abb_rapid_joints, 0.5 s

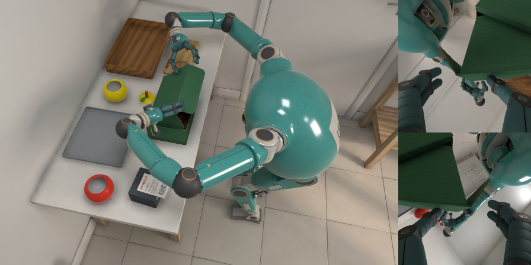R joints 92 72 -41 90 155 -86 -125, 458 -119 1013, -46 83 -31, -79 -22 57, 85, tips 0 -52 146, 12 50 147, -12 51 147. L joints 121 79 -86 91 -6 81 37, 458 113 1010, -47 -82 -32, 78 -21 -59, 83, tips 0 50 145, 12 -50 147, -12 -50 147. Torso joints 331. Base. Camera 224 862 1968, 9 -56 -82, -98 -20 3
T_ROB_R: MoveAbsJ [92.0,71.9,-41.1,90.4,155.5,-86.1,-124.6], vmax, fine, tool0;
T_ROB_R: g_MoveTo 85.5;
T_ROB_R: Set_thumb [0.0,-51.9,145.6];
T_ROB_R: Set_index [11.5,50.4,146.8];
T_ROB_R: Set_middle [-11.5,50.9,146.7];
T_ROB_L: MoveAbsJ [121.2,79.0,-86.1,90.7,-6.0,81.2,37.5], vmax, fine, tool0;
T_ROB_L: g_MoveTo 82.9;
T_ROB_L: Set_thumb [0.0,49.7,145.3];
T_ROB_L: Set_index [11.5,-50.5,146.7];
T_ROB_L: Set_middle [-11.5,-50.1,146.7];
Set_torso [330.5];
Set_base [0.0,0.0,0.0];

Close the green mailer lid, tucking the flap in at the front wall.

T_ROB_R: MoveAbsJ [83.9,75.0,-31.7,99.9,150.0,-75.1,-114.2], vmax, fine, tool0;
T_ROB_R: Set_thumb [0.0,-52.1,145.6];
T_ROB_R: Set_index [11.5,50.7,146.8];
T_ROB_R: Set_middle [-11.5,50.2,146.5];
T_ROB_L: MoveAbsJ [122.3,85.5,-87.1,100.8,-6.4,67.9,43.5], vmax, fine, tool0;
T_ROB_L: g_MoveTo 83.8;
T_ROB_L: Set_thumb [0.0,50.8,145.3];
T_ROB_L: Set_index [11.5,-50.9,146.8];
T_ROB_L: Set_middle [-11.5,-49.8,146.7];
Set_torso [331.8];
Set_base [0.0,0.2,0.0];
